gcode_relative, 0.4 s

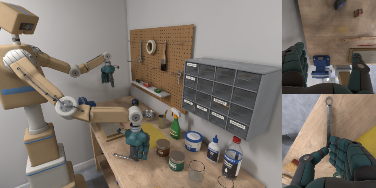R 510 -603 63, 0 -2 -100, 78 62 -1, 1, tips 0 -14 180, 43 13 184, 14 13 184, -14 13 184, -43 13 184. L 653 242 273, 0 0 -100, 0 -100 0, 156, tips 0 97 180, 43 -93 183, 14 -93 183, -14 -93 183, -43 -93 183. Camera 183 -1260 715, 45 82 -35, 87 -49 -2

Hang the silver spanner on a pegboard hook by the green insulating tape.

T1 G91 G1 X3.2 Y8.0 Z7.8 A-0.7 B0.0 C5.6 S0.0
